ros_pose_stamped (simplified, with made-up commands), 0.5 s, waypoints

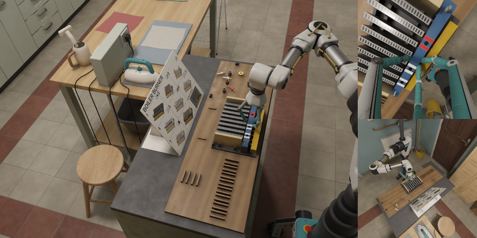R 436 -269 72, 2 0 -100, -99 11 -3, 21, tips 0 -22 199, 10 10 197, -10 10 197. Base. Camera 486 730 1202, 19 -64 -74, -98 -20 -7
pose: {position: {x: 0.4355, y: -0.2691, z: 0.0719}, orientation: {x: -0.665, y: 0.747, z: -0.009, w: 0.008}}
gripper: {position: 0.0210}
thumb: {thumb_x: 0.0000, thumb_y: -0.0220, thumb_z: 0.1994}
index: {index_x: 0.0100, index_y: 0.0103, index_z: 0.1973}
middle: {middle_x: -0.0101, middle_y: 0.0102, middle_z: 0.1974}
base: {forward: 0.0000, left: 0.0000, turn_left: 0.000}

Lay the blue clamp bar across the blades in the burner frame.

pose: {position: {x: 0.4353, y: -0.2686, z: 0.0717}, orientation: {x: -0.665, y: 0.747, z: -0.010, w: 0.008}}
gripper: {position: 0.0279}
thumb: {thumb_x: 0.0000, thumb_y: -0.0264, thumb_z: 0.1989}
index: {index_x: 0.0135, index_y: 0.0127, index_z: 0.1973}
middle: {middle_x: -0.0135, middle_y: 0.0126, middle_z: 0.1973}
base: {forward: 0.0000, left: -0.0002, turn_left: 0.000}
